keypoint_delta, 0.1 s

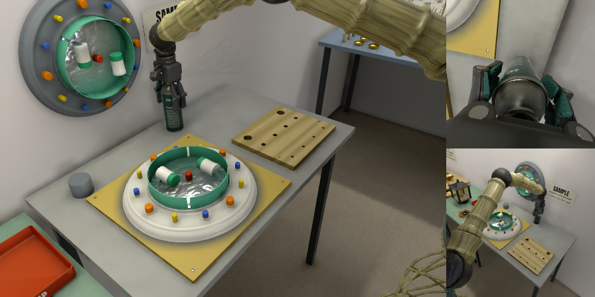R -199 598 1104, 0 100 0, -72 0 69, 76. Base. Camera 691, -2 59 81, 100 3 0

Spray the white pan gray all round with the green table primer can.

R500516500503499500503500500 B500500500
